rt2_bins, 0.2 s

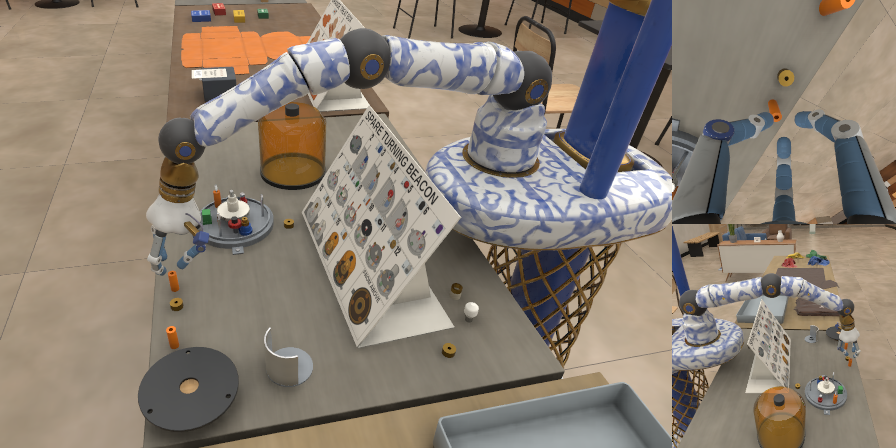R 754 76 77, 23 3 -97, 97 -1 23, 29, tips 0 -22 146, 20 11 146, -20 11 146. Base. Camera 635 846 722, -20 -77 -60, -97 23 4

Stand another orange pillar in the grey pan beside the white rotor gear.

0 128 128 128 128 128 128 203 128 128 128 128 128 128 128 128 128 128 127 128
